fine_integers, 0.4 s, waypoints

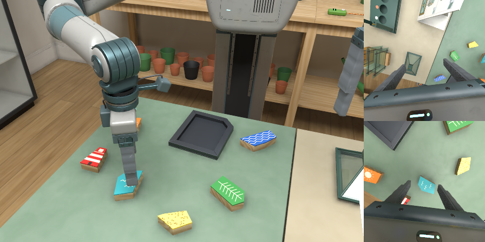R 677 -229 68, -1 0 -100, 94 35 -1, 92. L 671 227 283, 0 0 -100, 29 -96 0, 128. Camera 1161 -12 564, -79 -16 -59, -20 98 0
67731,-22906,6774,-17873,-25696,93,9200,67114,22706,28346,-31030,-4614,46,12800

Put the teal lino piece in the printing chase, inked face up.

68838,-22589,5617,-18632,-25242,-21,9200,67091,22667,28372,-31035,-4608,48,12800
